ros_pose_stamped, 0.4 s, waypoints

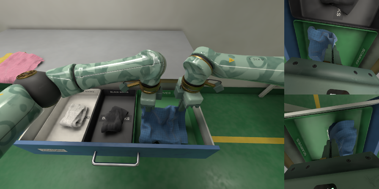R 531 -161 123, 0 1 -100, -100 -8 0, 3. L 530 -25 121, 1 -1 -100, 99 -12 1, 2. Base. Head 0 48. Camera 252 0 516, 67 0 -74, 0 -100 0
right_pose: {position: {x: 0.5313, y: -0.1609, z: 0.1227}, orientation: {x: -0.735, y: 0.678, z: 0.005, w: 0.005}}
right_gripper: {position: 0.0029}
left_pose: {position: {x: 0.5300, y: -0.0254, z: 0.1215}, orientation: {x: 0.748, y: 0.664, z: 0.000, w: 0.006}}
left_gripper: {position: 0.0024}
base: {forward: 0.0000, left: 0.0000, turn_left: 0.000}
head: {pan: 0.000, tilt: 0.839}

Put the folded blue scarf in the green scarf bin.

right_pose: {position: {x: 0.5720, y: -0.1618, z: 0.0827}, orientation: {x: -0.735, y: 0.676, z: -0.023, w: 0.035}}
right_gripper: {position: 0.0000}
left_pose: {position: {x: 0.5706, y: -0.0262, z: 0.0819}, orientation: {x: 0.748, y: 0.663, z: 0.027, w: 0.034}}
left_gripper: {position: 0.0000}
base: {forward: 0.0000, left: 0.0001, turn_left: 0.000}
